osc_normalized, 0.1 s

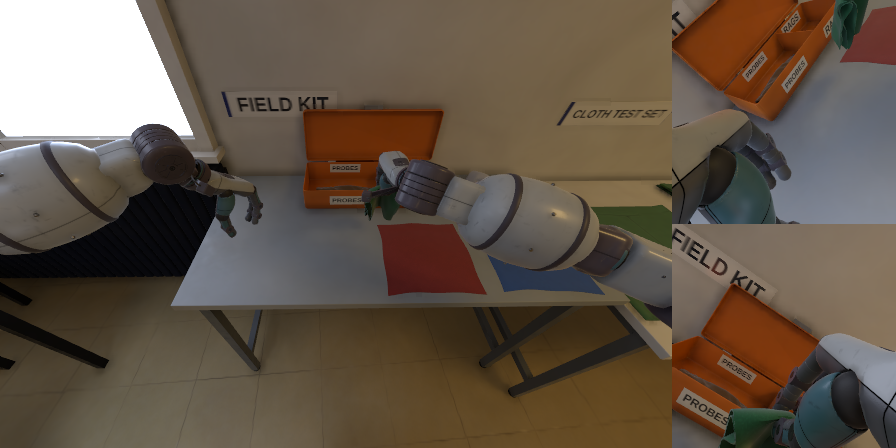R 749 -134 1040, 44 0 -90, 90 1 44, 0, tips 22 51 152, 31 69 155, 6 67 152. L 650 250 994, -12 7 -99, -85 50 14, 49, tips 22 -23 153, 30 -92 155, 6 -93 155. Base. Head 0 45. Camera 196 0 1448, 71 0 -71, 0 -100 0

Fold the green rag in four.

[0.070, -0.060, 0.020, -0.002, 0.009, 0.001, 1.00, 0.000, 0.000, 0.000, 0.000, 0.000, 0.000, 0.000, 0.000, 0.000, 0.000, 0.000, 0.000, 0.000, 0.000, 0.000, 0.17, 0.000, 0.000, 0.000, 0.000, 0.000, 0.000, 0.000, 0.000, 0.000, 0.000, 0.000, 0.000, 0.000, 0.000]
